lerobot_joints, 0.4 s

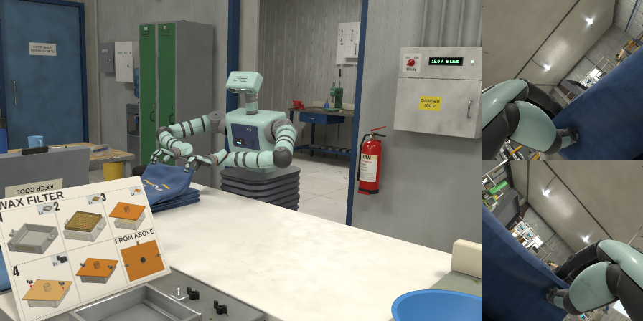R joints 75 51 -74 112 11 -92 125, 634 -105 940, 78 1 -63, 63 0 78, 5, tips 14 32 104, 19 49 105, 3 49 105. L joints 71 53 -68 113 9 -89 120, 636 128 943, 78 0 -63, -63 -1 -78, 4, tips 14 -32 104, 17 -49 105, 3 -49 105. Torso joints 175. Base. Camera 1957 1620 1386, -73 -66 -19, -67 74 3
{"right_j1.pos": 75.4, "right_j2.pos": 50.6, "right_j3.pos": -73.8, "right_j4.pos": 112.4, "right_j5.pos": 11.0, "right_j6.pos": -92.3, "right_j7.pos": 125.0, "right_grip.pos": 6, "right_thumb_x.pos": 14.4, "right_thumb_y.pos": 31.7, "right_thumb_z.pos": 103.8, "right_index_x.pos": 19.0, "right_index_y.pos": 48.7, "right_index_z.pos": 105.0, "right_middle_x.pos": 3.5, "right_middle_y.pos": 49.4, "right_middle_z.pos": 104.6, "left_j1.pos": 70.7, "left_j2.pos": 52.8, "left_j3.pos": -68.1, "left_j4.pos": 113.4, "left_j5.pos": 9.2, "left_j6.pos": -89.1, "left_j7.pos": 120.4, "left_grip.pos": 5, "left_thumb_x.pos": 13.6, "left_thumb_y.pos": -31.9, "left_thumb_z.pos": 103.8, "left_index_x.pos": 16.6, "left_index_y.pos": -48.8, "left_index_z.pos": 105.2, "left_middle_x.pos": 3.2, "left_middle_y.pos": -48.9, "left_middle_z.pos": 104.8, "t1.pos": 175.4, "forward.pos": 0.0, "left.pos": 0.0, "turn_left.pos": 0.0}

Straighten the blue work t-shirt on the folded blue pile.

{"right_j1.pos": 81.8, "right_j2.pos": 51.6, "right_j3.pos": -71.9, "right_j4.pos": 108.5, "right_j5.pos": 18.1, "right_j6.pos": -87.0, "right_j7.pos": 119.9, "right_grip.pos": 0, "right_thumb_x.pos": 14.4, "right_thumb_y.pos": 47.9, "right_thumb_z.pos": 97.4, "right_index_x.pos": 17.3, "right_index_y.pos": 36.2, "right_index_z.pos": 100.0, "right_middle_x.pos": 4.1, "right_middle_y.pos": 45.3, "right_middle_z.pos": 103.2, "left_j1.pos": 76.7, "left_j2.pos": 53.6, "left_j3.pos": -65.8, "left_j4.pos": 109.7, "left_j5.pos": 16.7, "left_j6.pos": -84.9, "left_j7.pos": 115.1, "left_grip.pos": 0, "left_thumb_x.pos": 14.6, "left_thumb_y.pos": -48.9, "left_thumb_z.pos": 96.8, "left_index_x.pos": 16.6, "left_index_y.pos": -36.4, "left_index_z.pos": 100.2, "left_middle_x.pos": 4.1, "left_middle_y.pos": -44.8, "left_middle_z.pos": 103.1, "t1.pos": 175.3, "forward.pos": 0.0, "left.pos": 0.0, "turn_left.pos": 0.0}
